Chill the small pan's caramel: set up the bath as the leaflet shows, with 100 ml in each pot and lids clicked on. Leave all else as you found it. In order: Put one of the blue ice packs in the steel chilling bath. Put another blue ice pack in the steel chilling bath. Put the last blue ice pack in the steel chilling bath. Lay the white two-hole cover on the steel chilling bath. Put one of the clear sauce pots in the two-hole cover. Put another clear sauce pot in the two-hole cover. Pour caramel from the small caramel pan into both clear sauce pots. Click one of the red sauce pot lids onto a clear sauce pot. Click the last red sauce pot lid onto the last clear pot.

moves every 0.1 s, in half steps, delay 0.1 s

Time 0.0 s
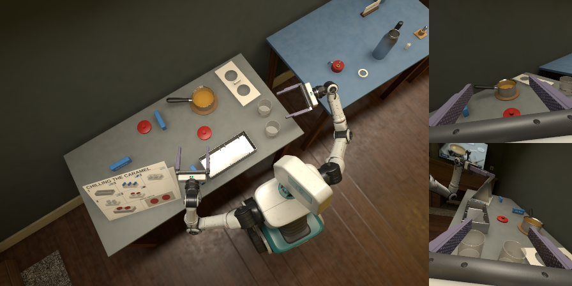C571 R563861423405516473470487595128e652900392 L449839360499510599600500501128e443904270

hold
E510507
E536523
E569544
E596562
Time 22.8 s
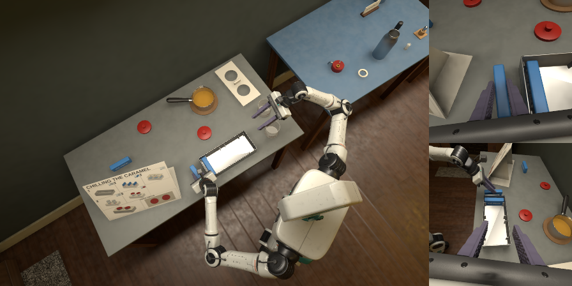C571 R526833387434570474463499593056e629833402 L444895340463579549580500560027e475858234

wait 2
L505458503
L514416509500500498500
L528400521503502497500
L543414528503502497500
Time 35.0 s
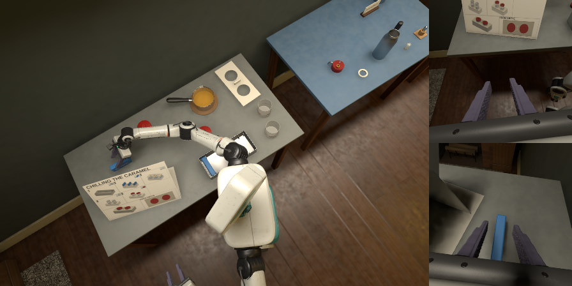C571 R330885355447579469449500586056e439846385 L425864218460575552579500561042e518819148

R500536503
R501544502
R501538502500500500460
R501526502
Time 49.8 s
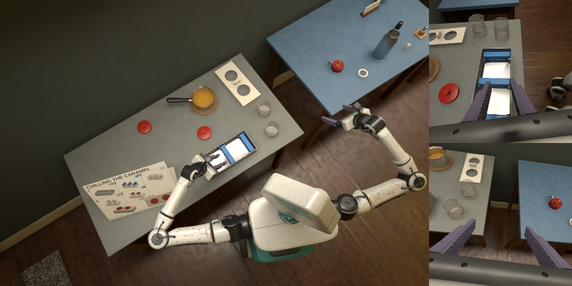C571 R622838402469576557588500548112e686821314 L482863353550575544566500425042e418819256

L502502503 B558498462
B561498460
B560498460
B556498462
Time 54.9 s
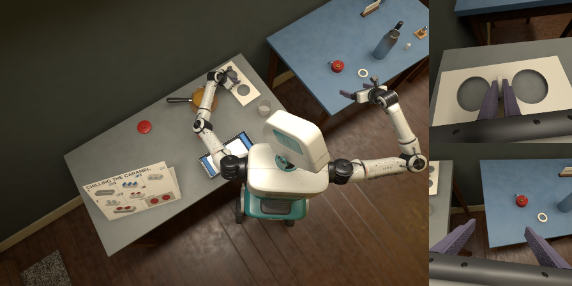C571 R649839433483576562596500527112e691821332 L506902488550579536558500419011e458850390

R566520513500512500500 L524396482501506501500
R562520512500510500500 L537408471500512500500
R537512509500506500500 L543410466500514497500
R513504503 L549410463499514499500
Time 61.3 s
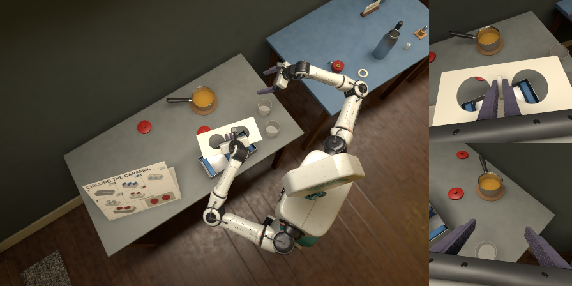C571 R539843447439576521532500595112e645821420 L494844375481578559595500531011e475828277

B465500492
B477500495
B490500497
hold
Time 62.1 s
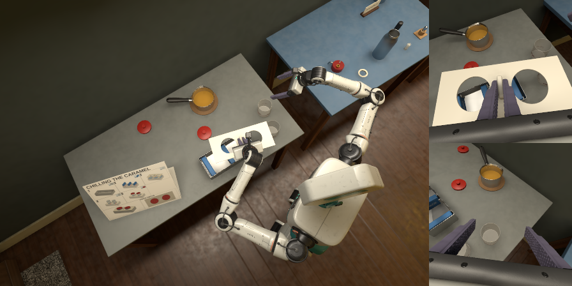C571 R554843441440577522534500594112e662821409 L507844370482579559596500529011e489828272

hold
L483532481500490500500
L469566462500480500500
L467580459500478500500
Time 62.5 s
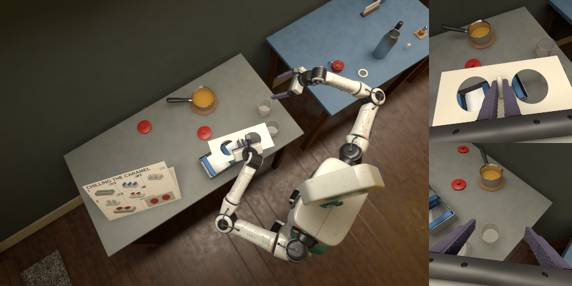C571 R554843441439576522534500594112e662821409 L505849367479579558594500534011e488829270

L472580464500480500500
L477582469500484500500
L477582471500486500500
L479584472500486500500
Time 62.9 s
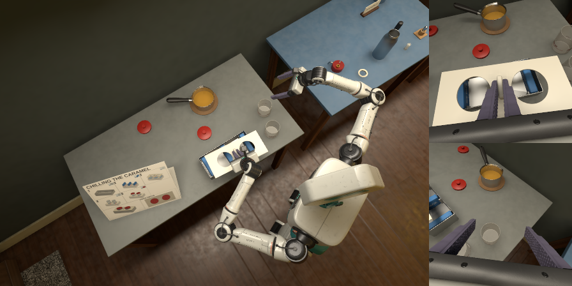C571 R554843441439577522534500594112e662821409 L499867359471578555589500546011e487839261

L482580476498486500500
L488548486
L495514495500498500500
L500500498
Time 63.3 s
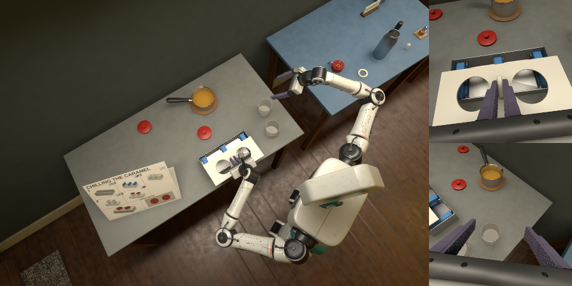C571 R554843441440577522534500594112e662821409 L496880355467579552585500553011e488847254

hold
L499500504
L485502524496500499500
L469504545492500499500
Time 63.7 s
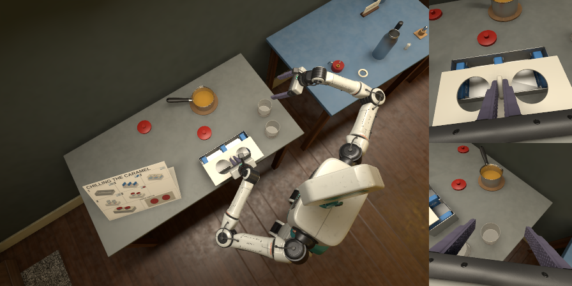C571 R554843441440577522534500594112e662821409 L495881356467579552585500553011e488848254

L463506556490500498500
L466508553492500499500
L478516530
L494522511
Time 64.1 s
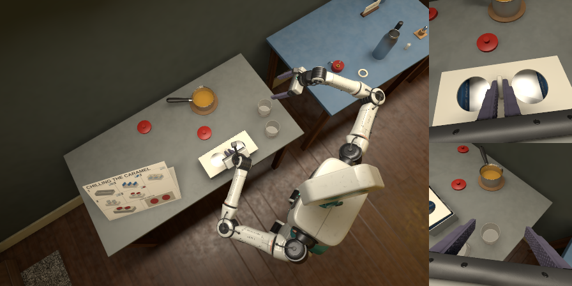C571 R554843441440577522534500594112e662821409 L488883367469583547585502553011e490845264

L500518508
L502506513
L502506509504500501500
L504510501510500502500
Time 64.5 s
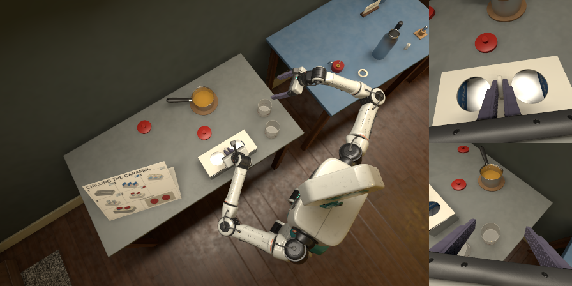C571 R554843441440577522534500594112e662821409 L487886369468582547585502553011e491846266

L502512498512500502500
L503512496508500501500
hold
hold
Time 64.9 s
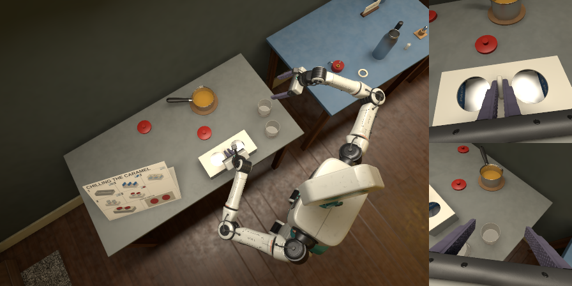C571 R554843441440577522534500594112e662821409 L488888368467578553585500553011e491849262

hold
E492500
E469502
E436505
E404507
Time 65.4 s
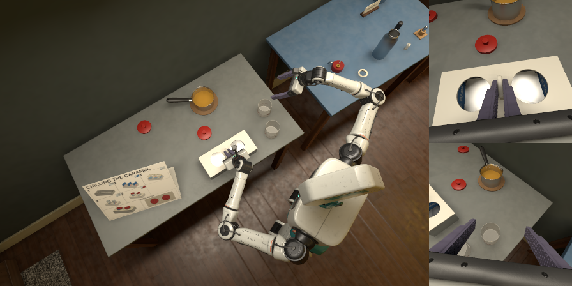C571 R554843441440577522534500594112e662821409 L488888368467578553585500553011e491849262

E382509
L502504500 E374509
E383508
E408506
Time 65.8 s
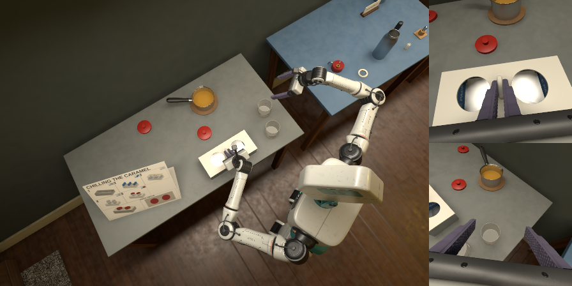C571 R554843441440577522534500594112e662821409 L488888368467578553585500553011e491849262

E444504
hold
hold
hold
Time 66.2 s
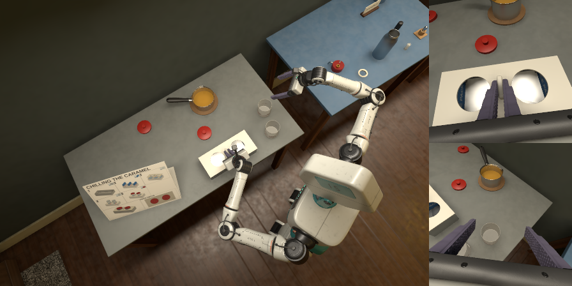C571 R554843441440577522534500594112e662821409 L488888368467578553585500553011e491849262

hold
hold
hold
L503504500500500500525
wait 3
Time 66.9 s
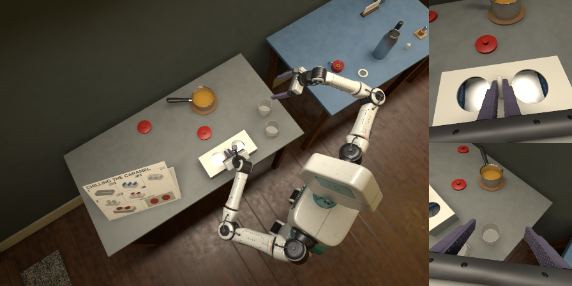C571 R554843441440577522534500594112e662821409 L488888368467578553585500553011e491849262

hold
L497500500
L497494500
L497464500
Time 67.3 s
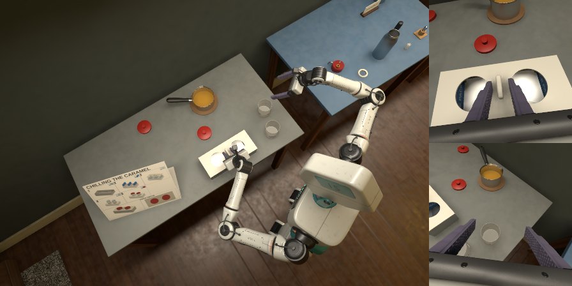C571 R554843441440577522534500594112e662821409 L488888368467578553585500553036e491850262

L505432504500500500528
L531436519500506500500
L559458533502514499540
L576474543503518500500
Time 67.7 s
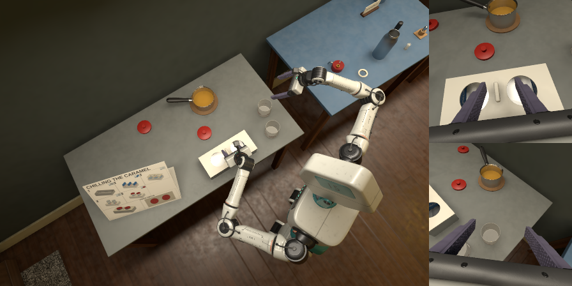C571 R554843441440577522534500594112e662821409 L493877371469578554586500550074e490845265

L584480547503520500527
L587484550501520502500
L586488549503520500500
L587492548503520500500
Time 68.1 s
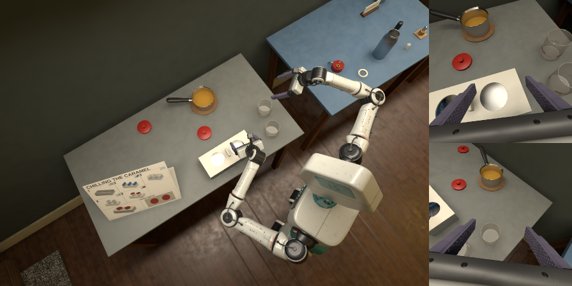C571 R554843441440577522534500594112e662821409 L511873381477577559593500537112e494843276

L588496549503522500500
L588500549503522500500
L587506548503520500500
L587508548503520500500
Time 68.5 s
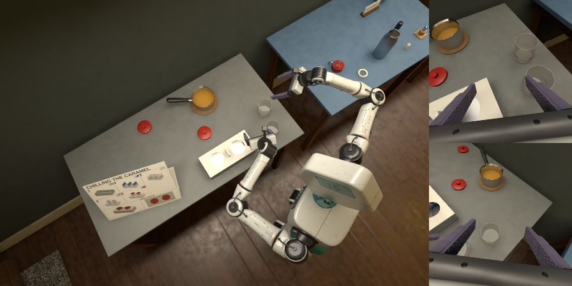C571 R554843441440577522534500594112e662821409 L530872392486576563598500522112e501842286

L587512548503520500500
L587514548504520499500
L582514544504520499500
L550508528503512500500
